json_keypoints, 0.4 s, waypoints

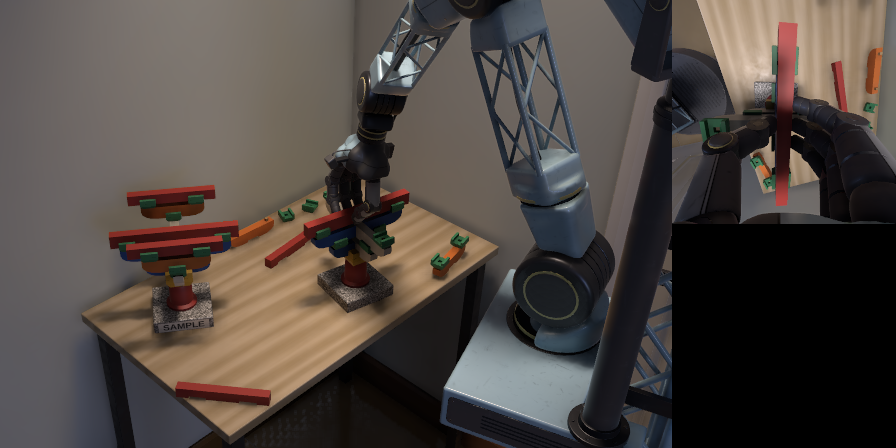R 545 -219 224, 16 6 -98, 85 -51 11, 13, tips 0 -19 176, 30 17 178, 0 18 178, -30 18 178. Camera -102 1186 1226, 36 -74 -56, -89 -45 1
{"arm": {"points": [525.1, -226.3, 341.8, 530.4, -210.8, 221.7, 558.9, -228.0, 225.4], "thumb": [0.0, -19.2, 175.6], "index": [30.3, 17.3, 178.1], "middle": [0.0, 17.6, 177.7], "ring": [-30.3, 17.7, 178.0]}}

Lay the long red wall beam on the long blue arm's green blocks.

{"arm": {"points": [524.8, -226.9, 341.7, 528.6, -209.7, 221.5, 560.8, -229.2, 225.7], "thumb": [0.0, -21.6, 176.0], "index": [30.3, 18.7, 178.5], "middle": [0.0, 20.0, 178.1], "ring": [-30.3, 19.9, 178.5]}}
